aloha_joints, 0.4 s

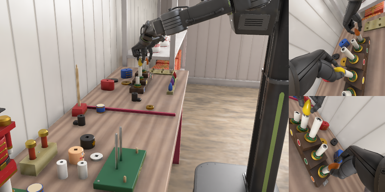R joints 63 59 -90 81 77 -30 4, 564 -331 116, -4 -1 -100, 93 37 -4, 9, tips 13 24 105, 13 52 106, 5 38 55, -8 36 48, -18 35 44. L joints 70 0 -92 65 50 -51 38, 561 -137 156, -2 4 -100, -79 62 3, 7, tips 15 -25 105, 13 -52 106, 5 -37 54, -9 -35 49, -18 -34 44. Torso joints 766. Base. Camera 249 1355 507, 18 -92 -34, -98 -19 1
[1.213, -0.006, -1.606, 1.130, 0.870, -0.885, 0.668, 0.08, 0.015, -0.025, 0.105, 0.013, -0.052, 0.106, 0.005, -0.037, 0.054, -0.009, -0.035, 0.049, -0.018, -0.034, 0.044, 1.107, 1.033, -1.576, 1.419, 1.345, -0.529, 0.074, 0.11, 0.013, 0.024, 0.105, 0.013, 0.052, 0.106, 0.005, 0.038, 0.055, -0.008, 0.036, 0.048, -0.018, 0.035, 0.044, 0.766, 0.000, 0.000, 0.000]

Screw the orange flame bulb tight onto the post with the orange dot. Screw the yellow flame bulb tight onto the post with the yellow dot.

[1.182, -0.091, -1.434, 0.759, 1.588, -0.918, -0.790, 0.00, 0.013, -0.033, 0.103, 0.014, -0.044, 0.104, 0.005, -0.038, 0.055, -0.009, -0.036, 0.049, -0.018, -0.034, 0.043, 1.005, 0.964, -1.445, 1.571, 0.603, -1.009, 1.353, 0.00, 0.013, 0.030, 0.103, 0.014, 0.044, 0.103, 0.005, 0.038, 0.055, -0.008, 0.036, 0.048, -0.018, 0.035, 0.044, 0.765, 0.000, 0.000, 0.000]
